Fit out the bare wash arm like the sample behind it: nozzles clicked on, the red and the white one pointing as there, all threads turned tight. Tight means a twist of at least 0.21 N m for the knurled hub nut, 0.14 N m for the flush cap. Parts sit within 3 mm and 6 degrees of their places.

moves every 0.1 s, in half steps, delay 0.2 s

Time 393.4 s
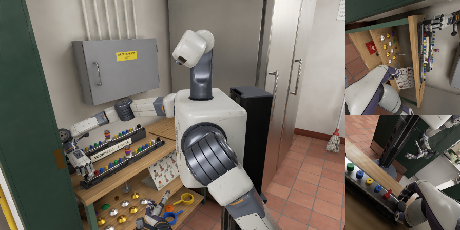C520 R386652465500600500582500443026t515526624i524567626m507567625r490540565l478539558e435582503 L477652421523474594567434466096t515512623i521394624m504394625r487393622l472396602e564639348

R500500500500512500500t500500499i500494500m500495500
R500502500500522500500t500503499i500498499m500498499
R500502500500550500500t501510498i499496499m499496498r500500498l500500499
R498502501501584502500t501518496i498494498m499493497r500500497l501500497
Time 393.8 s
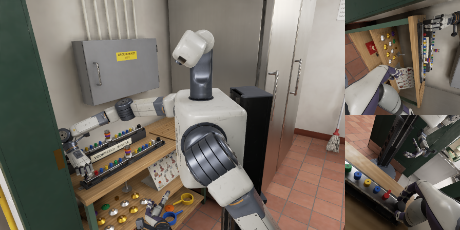C520 R386652465500600500577500436021t515527624i524562626m507564626r490540566l479539560e436582505 L477652421523474594567434466096t515512623i521394624m504394625r487393622l472396602e564639348

R499500503500606500500t502517495
R501500502498610501500t502517495i498492498m500492497r500500497l501501497e562484589
R500500500498610501500i499491497m500491496r500500497l501500497
R500500500500610500500
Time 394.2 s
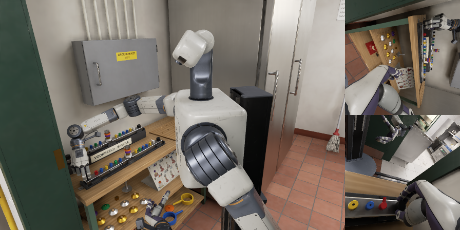C520 R386653465500600500521500402018t515530624i524563626m506564626r490540563l479539557e446581522 L477652421523475594567434466096t515512623i521394624m504394625r487393622l472396602e564639348

R500500500500590500500r500500497l500500498e538462543
R500498500499562503500
R500500500501544502500r500501497l500501498e507458510
R500500500500538500500e496450500
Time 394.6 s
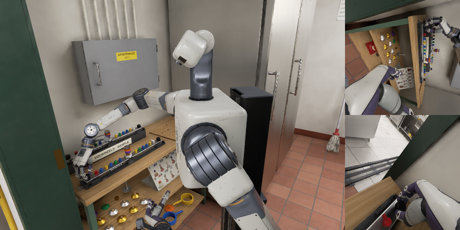C520 R386653465500600500458500409018t515530624i525562625m506563625r490540560l479539554e455574532 L477652421523474594567434466096t515512623i521394624m504394625r487393622l472396602e564639348

R500500500500538500500e491440491
R499500498500538500500m500492497r500501498l500501499e479426477
R500498500500528500500e480430474
hold
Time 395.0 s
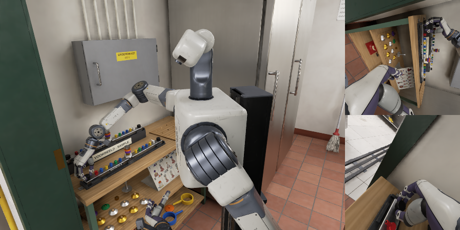C520 R386653465500600500435500424018t514530624i525562625m506563625r490541558l479540552e453562530 L477652421523474594567434466096t515512623i521394624m504394625r487393622l472396602e564639348

Rt503517495r499501499l500501499
hold
hold
hold
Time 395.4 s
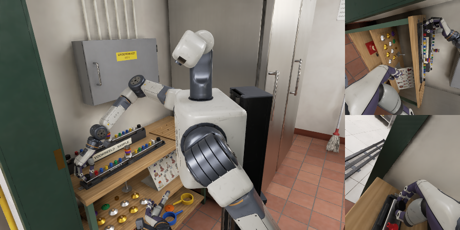C520 R386653465500600499431499427018t514530624i525562625m506564625r490542556l478542551e451558528 L477652421523474594567434466096t515512623i521394624m504394625r487393622l472396602e564639348

hold
R501498502
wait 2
R500498500500496500500t502511497i498495498m500494498
R500498500502486499500t501503500i500499500m500499500
R500498500502468499500t500499500i500502500m500502500e515554519
R500498500500450500500t500497500i500503500m500503500e516576518 Le498500501
